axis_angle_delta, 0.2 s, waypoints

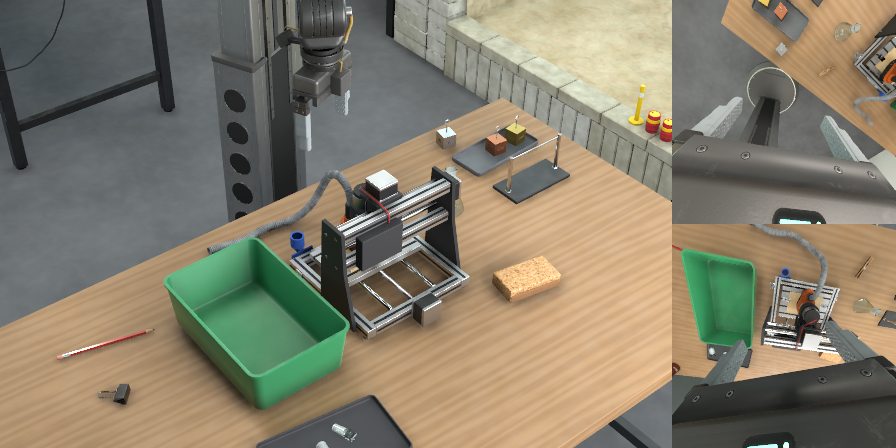R 386 -532 350, 0 0 -100, 0 100 0, 110. L 313 -53 393, 0 0 -100, 0 -100 0, 110. Base. Camera 1170 -1805 1365, -40 66 -64, 86 51 -1

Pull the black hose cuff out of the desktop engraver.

right position: 0.0 0.0 0.0
left position: 0.0 -0.1 0.0
base: -2.6 -0.1 6.3
